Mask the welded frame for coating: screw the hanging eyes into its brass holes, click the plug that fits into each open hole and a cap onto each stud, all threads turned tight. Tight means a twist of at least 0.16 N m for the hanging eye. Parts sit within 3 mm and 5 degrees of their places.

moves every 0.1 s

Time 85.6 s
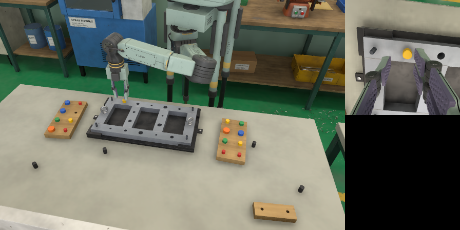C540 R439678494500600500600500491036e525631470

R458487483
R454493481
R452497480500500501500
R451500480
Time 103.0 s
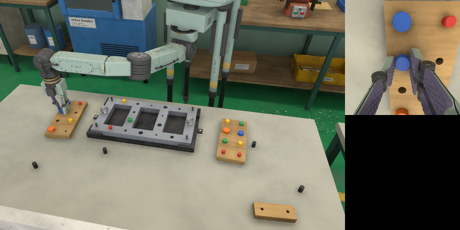C540 R375690482500600500600500491023e465635482

R500501500
hold
hold
R500491500
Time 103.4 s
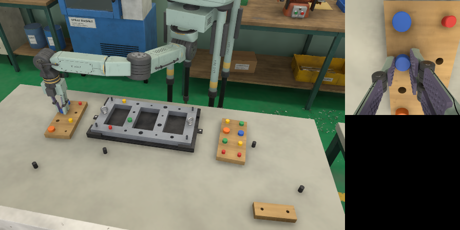C540 R375690482500600500600500491022e465635482

R502481499
R510475496
R521477491
R533481486
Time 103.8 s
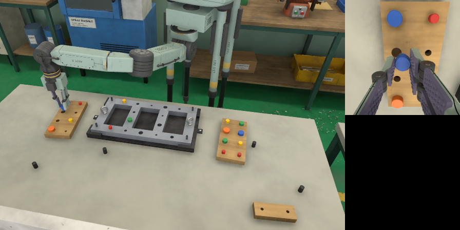C540 R379681480499600500600501491022e469631481

R543484482
R548488481
R549491480
R549493479
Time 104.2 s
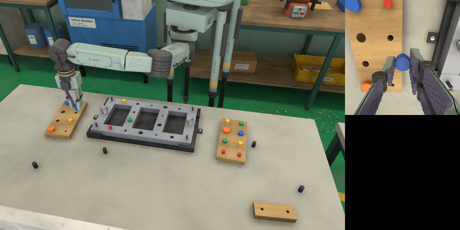C540 R398676473499600499600501491022e488627474

R549494479
R551495479
R551497480
R551497480
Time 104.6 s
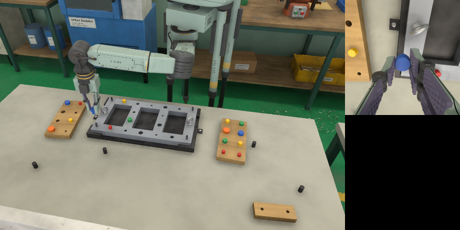C540 R418674464499600500600501491022e508627470

R550498479
R549499479
R549500479
R549501480500500499500
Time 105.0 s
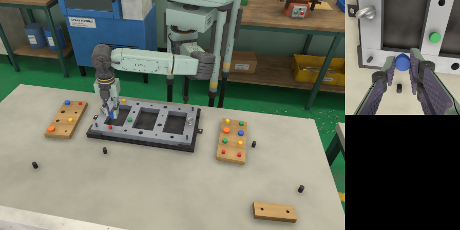C540 R440673456499600500600501491022e528628471

R549502480
R548504480
R546506481
R536509485
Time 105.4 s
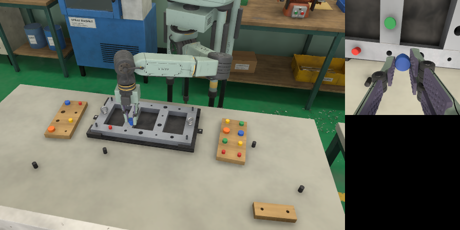C540 R459675448500600500600500491022e544631475

R524510490
R511507496
hold
R500500500
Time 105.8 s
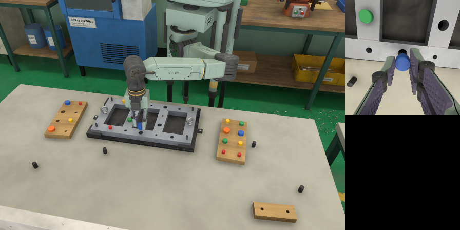C540 R466677445500600500600500491022e549633477

hold
R500501499
R500507499
R499514499
R499517500
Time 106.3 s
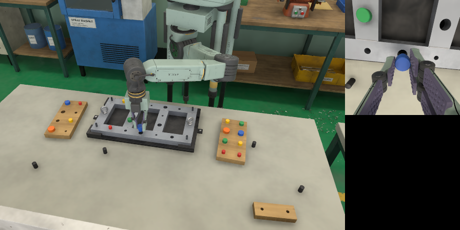C540 R466680445500600500600500491022e549634476

R500515501
R500511500
R500509500
R500509500
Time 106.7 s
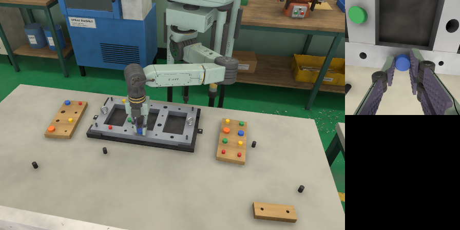C540 R466685445500600500600500491022e550636476

R500510500
R500512500
R500514500
R500514499
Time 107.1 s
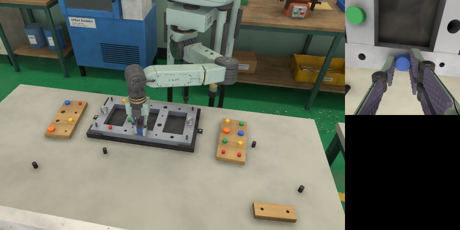C540 R466686445500600499600500491022e550637476

hold
hold
R500506499
R500500500
R500498500
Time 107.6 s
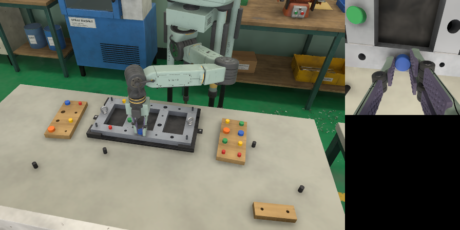C540 R466686445500600500600500491022e550637476

hold
hold
R500498500500500500510
R500498500500500500509
hold
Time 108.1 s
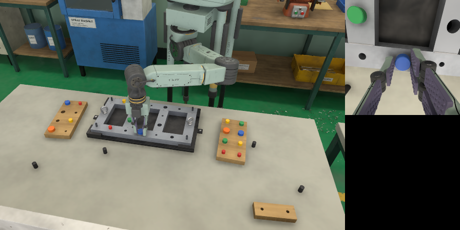C540 R466686445500600500600500491025e550637476

hold
R499496500
R498487500
R489483503
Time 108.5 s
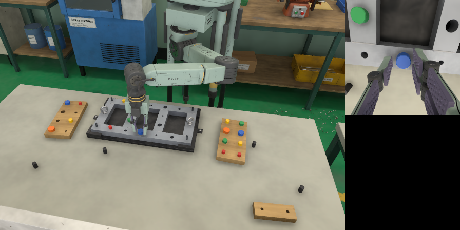C540 R465683445500600500600500491031e549635476

R475485507
R461490511500501500503
R453493513
R449496514500500500500
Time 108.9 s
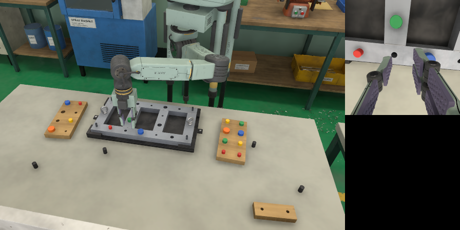C540 R454678448500600500600500491033e537632473

R447498514
R447499514
R448500514
R447501514
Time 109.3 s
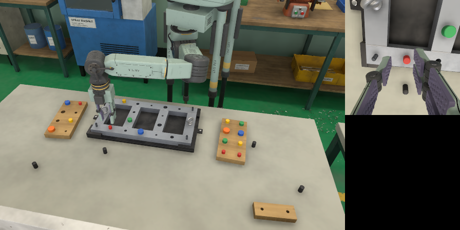C540 R432677454501600500600499491034e517630470

R447502514
R448503514
R449504514
R449507514
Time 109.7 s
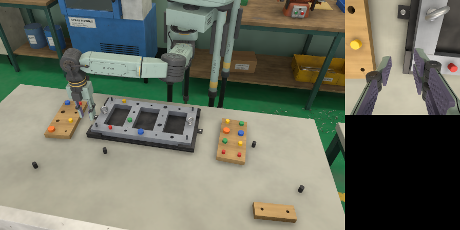C540 R407678460501600500600499491034e496630471

R451509514
R458511512
R470513508
R483511504
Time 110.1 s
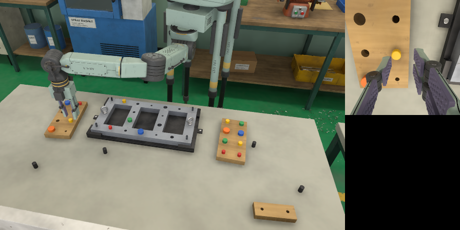C540 R390683465501600500600499491034e478633476

R493506501
hold
hold
hold
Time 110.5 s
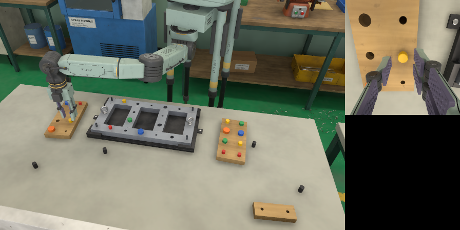C540 R388684466500600500600500491034e477634476

R501509500
R501517500500500500466
R501516499
R500508499
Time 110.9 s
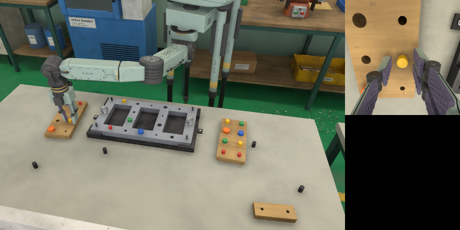C540 R388689466500600500600500491031e478636475

hold
hold
hold
hold
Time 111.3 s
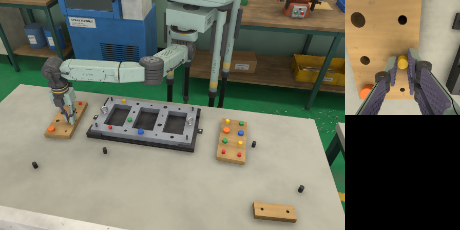C540 R388690466500600500600500491016e478636475

hold
R500490500
R502480500
R510475497
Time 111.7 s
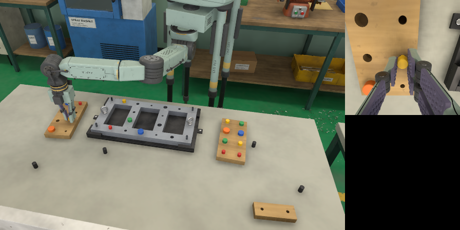C540 R388686466500600500600500491015e478634475

R522477493
R535480489
R544484487
R549489486
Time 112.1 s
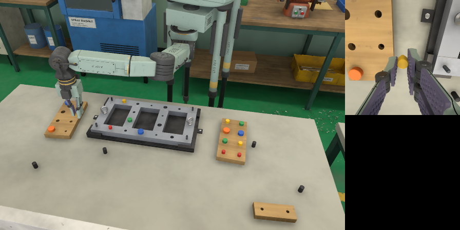C540 R401677462499600499600501491015e490630472

R551492485
R552494485
R551495485
R552497485
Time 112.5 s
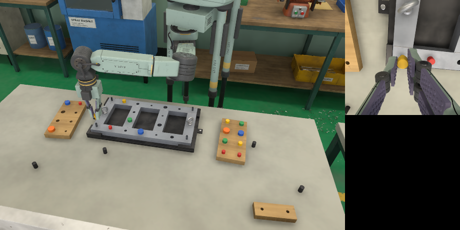C540 R420675457500600499600500491015e511628470

R551499485
R550502485
R547504486
R536507489
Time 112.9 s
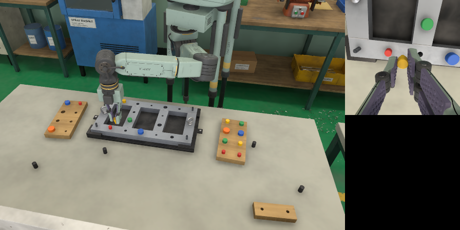C540 R441675450499600500600500491015e530630471

R525509493
R512507496
hold
R500500500
